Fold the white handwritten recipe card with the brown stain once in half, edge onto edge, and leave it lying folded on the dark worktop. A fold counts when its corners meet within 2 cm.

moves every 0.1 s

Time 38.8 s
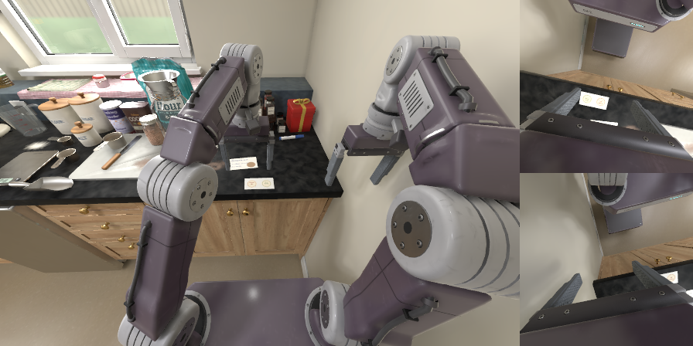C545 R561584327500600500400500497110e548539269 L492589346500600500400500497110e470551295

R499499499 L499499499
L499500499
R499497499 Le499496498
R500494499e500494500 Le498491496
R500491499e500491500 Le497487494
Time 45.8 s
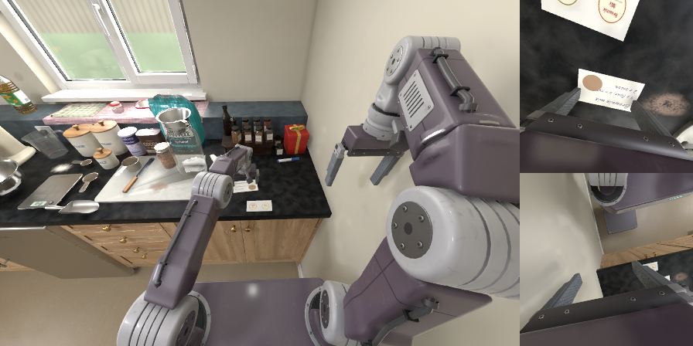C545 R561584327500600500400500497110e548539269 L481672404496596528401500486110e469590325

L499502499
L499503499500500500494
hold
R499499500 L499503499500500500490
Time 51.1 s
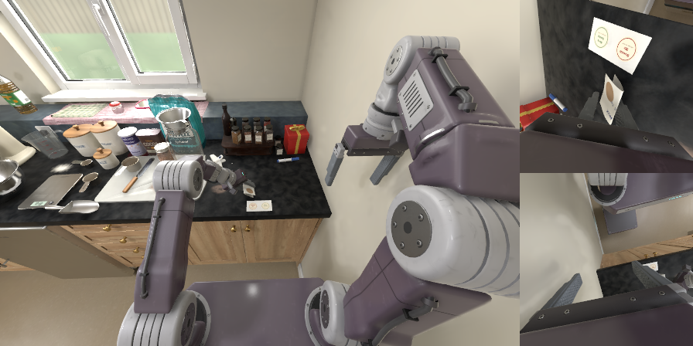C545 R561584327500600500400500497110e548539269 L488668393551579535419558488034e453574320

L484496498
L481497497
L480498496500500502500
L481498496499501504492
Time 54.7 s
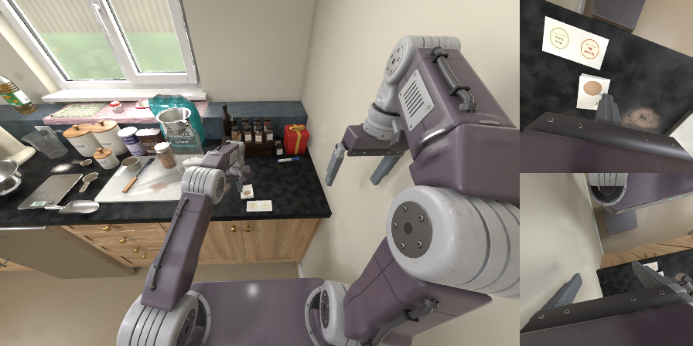C545 R561584327500600500400500497110e548539269 L477669387499600507401500487000e466582323

L501508483
L500509491
L500508496
L500505499
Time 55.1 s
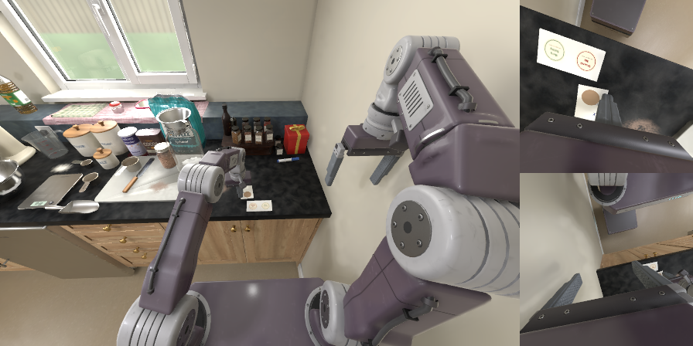C545 R561584327500600500400500497110e548539269 L477672383499600507401500487000e466579321

L500503499
hold
hold
hold
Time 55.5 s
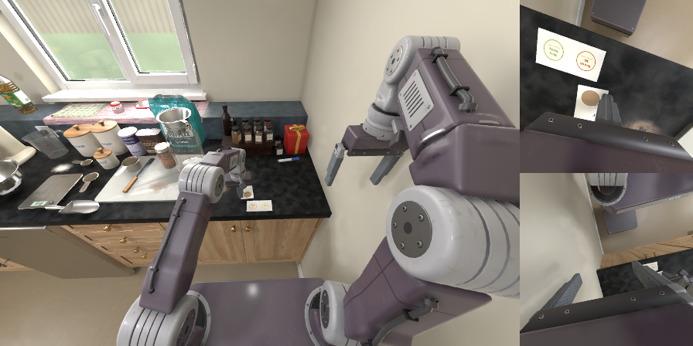C545 R561584327500600500400500497110e548539269 L477673383499600507401500487000e466579322

L499495499
L499486498500500500540
L500472496500500500540
L501461492500500500540
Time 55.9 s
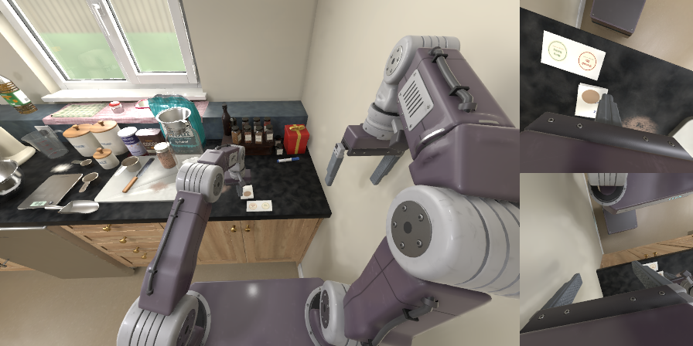C545 R561584327500600500400500497110e548539269 L477667382499600507401500487006e466576319

L502458484500500500540
L503461476500500500540
L503470472499500500540
L503479473499500500534
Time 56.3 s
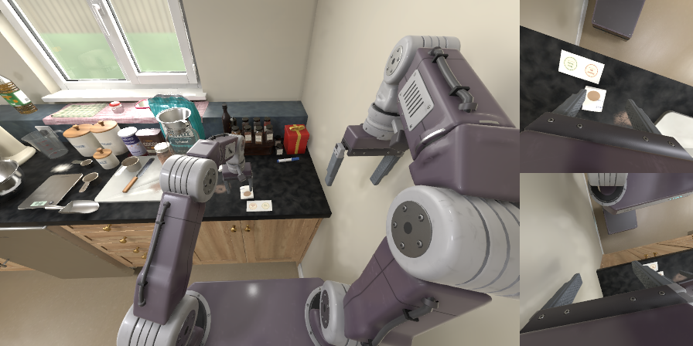C545 R561584327500600500400500497110e548539269 L478652375499600507401500487086e465563311

L502488480
L501494487
L501497493
hold
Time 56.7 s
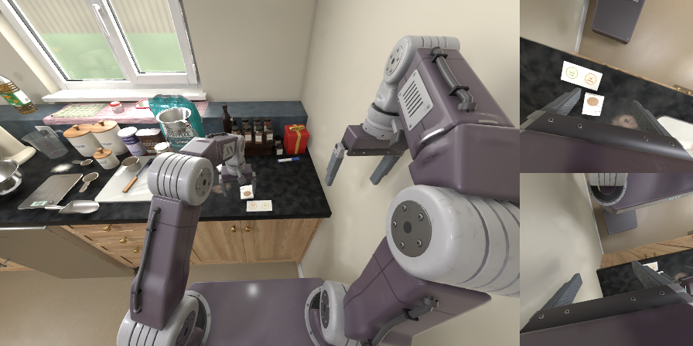C545 R561584327500600500400500497110e548539269 L479649369499600507401500487109e465558306

L500499498
hold
hold
hold
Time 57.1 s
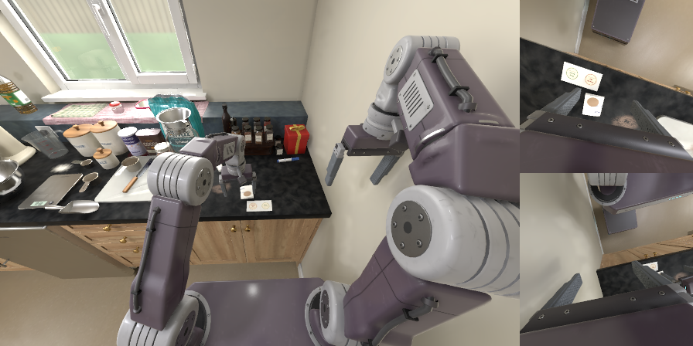C545 R561584327500600500400500497110e548539269 L479648368499600507401500487109e465558306

hold
hold
hold
hold
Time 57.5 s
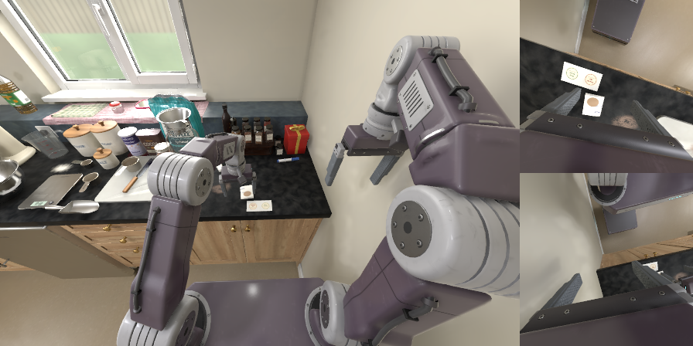C545 R561584327500600500400500497110e548539269 L479649368499600507401500487109e465558306

done
